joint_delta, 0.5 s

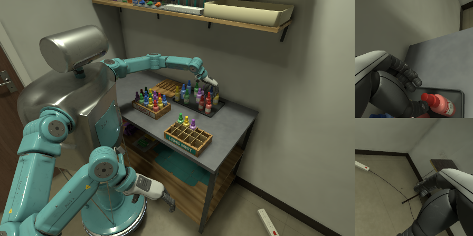R joints 33 65 -3 131 61 -95 37, 439 -348 188, 0 0 -100, 100 0 0, 96, tips 15 -12 123, 21 106 124, 4 106 125. L joints 85 58 -71 84 59 -68 40, 621 400 139, 0 0 -100, -98 -21 0, 26, tips 15 -26 124, 24 -68 125, 7 -68 125. Torso joints 289. Base. Camera 548 -621 752, -10 78 -62, 99 14 1

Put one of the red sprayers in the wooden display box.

R501499499500499500500500 L477497496496484522512501t500500500i500501500m500500500 B500500500
